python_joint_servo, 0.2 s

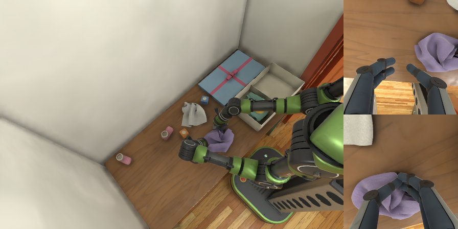R joints -39 11 68 27 -47 135, 446 124 31, 0 0 -100, -33 -94 0, 0, tips 0 -6 144, 12 3 146, -12 3 146. L joints 31 -3 101 38 -115 72, 394 335 126, 0 0 -100, 2 -100 0, 24, tips 0 21 145, 12 -20 147, -12 -20 147. Torso joints 735. Base. Camera 155 529 1257, 42 -18 -89, -65 -75 -15
right.servo_j([-0.684, 0.199, 1.180, 0.475, -0.818, 2.363])
right.gripper.move(0.000)
right.move_thumb(0.000, -0.006, 0.144)
right.move_index(0.012, 0.003, 0.146)
right.move_middle(-0.012, 0.003, 0.146)
left.servo_j([0.533, -0.053, 1.760, 0.665, -2.004, 1.252])
left.gripper.move(0.024)
left.move_thumb(0.000, 0.021, 0.145)
left.move_index(0.012, -0.020, 0.147)
left.move_middle(-0.012, -0.020, 0.147)
torso.move(0.735)
base.move(0.000, 0.000, 0.000)

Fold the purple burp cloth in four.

right.servo_j([-0.645, 0.157, 1.314, 0.478, -0.931, 2.344])
right.move_thumb(0.000, 0.016, 0.132)
right.move_index(0.012, -0.015, 0.136)
right.move_middle(-0.012, -0.013, 0.137)
left.gripper.move(0.023)
